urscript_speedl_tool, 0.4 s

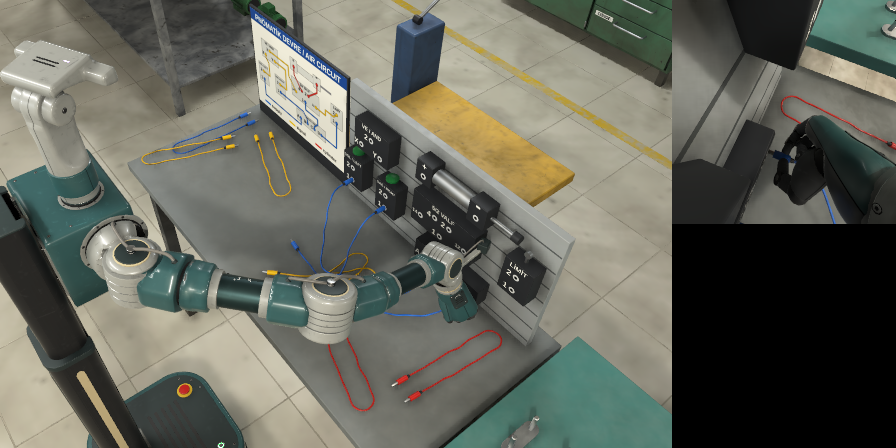R 288 1226 864, 1 81 58, 52 49 -70, 0, tips 17 36 106, 19 56 108, 7 45 63, -10 43 56, -21 42 51. Base. Camera 1277, 0 74 67, 100 0 0

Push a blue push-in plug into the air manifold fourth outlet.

speedl(in_tool([0.023, -0.004, 0.009, -0.04, 0.08, 0.11]), a=5)
rq_move(255)
set_thumb([0.000, 0.000, 0.000])
set_index([0.000, 0.000, 0.000])
set_middle([0.000, 0.000, 0.000])
set_ring([0.000, 0.000, 0.000])
set_little([0.000, 0.000, 0.000])
set_base([-0.001, 0.000, -0.002])
